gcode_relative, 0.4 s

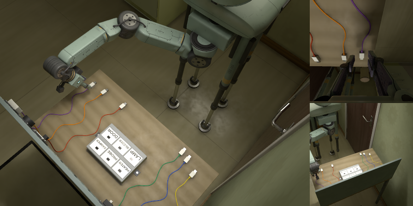R 670 -328 69, -35 3 -94, -7 -100 -1, 36. Camera 1004 316 1250, -35 -25 -90, -63 78 3

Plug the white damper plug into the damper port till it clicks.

G91 G1 X-2.8 Y0.4 Z-9.3 A-0.3 B-0.1 C-0.5 S30.4
